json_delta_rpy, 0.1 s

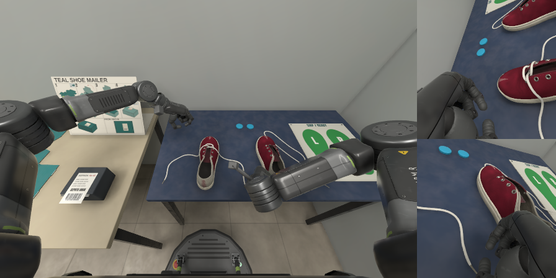R 343 -169 58, 14 14 -98, 74 -67 1, 5, tips 17 33 106, 18 61 108, 6 43 74, -10 40 66, -21 39 59. L 561 116 152, -7 -4 -100, -47 88 0, 5, tips 17 -32 106, 18 -62 108, 6 -43 74, -10 -40 66, -21 -39 60. Base. Head 0 46. Camera 100 0 601, 65 0 -76, 0 -100 0

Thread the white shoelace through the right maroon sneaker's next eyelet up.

{"right": {"position": {"x": 6.7, "y": 0.6, "z": 3.3}, "rotation": {"roll": -0.2, "pitch": 0.0, "yaw": 4.0}}}
